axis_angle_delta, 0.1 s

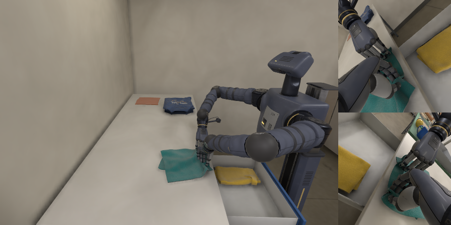R 428 -106 827, 5 0 -100, 4 100 0, 13, tips 15 35 124, 21 63 125, 4 63 125, -12 62 122, -28 65 109. L 433 24 828, 5 0 -100, 4 100 0, 10, tips 16 -36 123, 22 -61 125, 4 -61 125, -13 -61 122, -28 -65 110. Base. Camera 644 899 1487, 0 -93 -38, -100 0 0

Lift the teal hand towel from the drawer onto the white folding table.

right position: 0.0 0.0 0.0; gripper: 3.4; thumb: 0.0 -1.5 0.1; index: -0.1 0.8 0.0; middle: 0.0 0.6 0.0; ring: 0.0 0.7 0.0; little: 0.1 0.6 0.0
left gripper: 3.2; thumb: -0.2 1.4 0.1; index: -0.2 -0.8 0.1; middle: 0.0 -0.9 0.0; ring: 0.0 -0.8 0.0; little: 0.1 -0.6 -0.1
base: 0.0 0.0 0.0
